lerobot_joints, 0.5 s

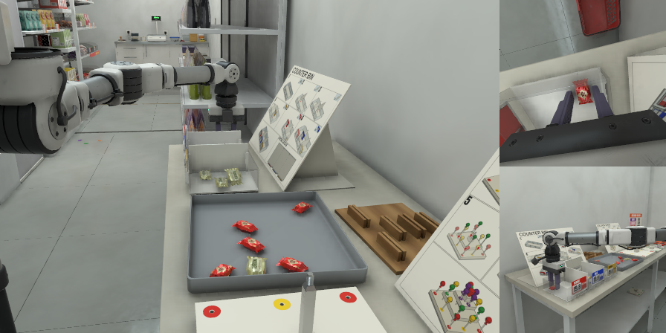R joints -61 92 94 45 86 89 123, 780 431 875, -1 0 -100, 96 -30 -1, 35. Torso joints 614. Base. Camera 274 -707 1247, 44 83 -35, 89 -46 2
{"j1.pos": -60.9, "j2.pos": 92.0, "j3.pos": 93.9, "j4.pos": 45.0, "j5.pos": 86.2, "j6.pos": 89.0, "j7.pos": 123.2, "grip.pos": 32, "t1.pos": 613.7, "forward.pos": 0.0, "left.pos": 0.0, "turn_left.pos": 0.0}

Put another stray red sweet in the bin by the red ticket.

{"j1.pos": -62.2, "j2.pos": 97.6, "j3.pos": 91.5, "j4.pos": 49.2, "j5.pos": 83.7, "j6.pos": 94.2, "j7.pos": 122.1, "grip.pos": 32, "t1.pos": 613.7, "forward.pos": 0.0, "left.pos": 0.0, "turn_left.pos": 0.0}
